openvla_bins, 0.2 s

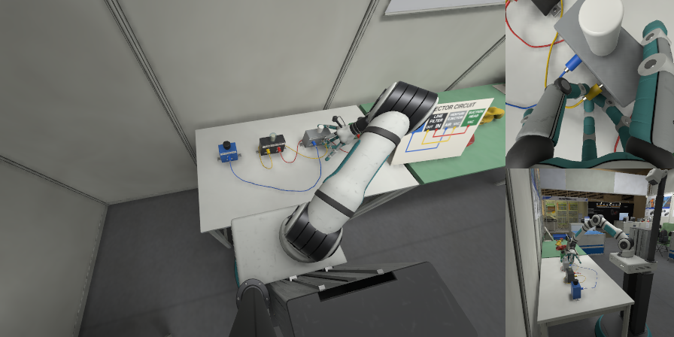R 402 -135 927, -55 34 76, 83 18 52, 10, tips 0 -14 144, 103 -34 137, 7 11 145, -8 9 145, -103 -34 137. Base. Camera 777, 0 -51 -86

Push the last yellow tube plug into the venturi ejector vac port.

128 127 128 128 128 128 0 128 130 125 125 129 130 127 126 126 129 127 126 131 129 130 128 128 128
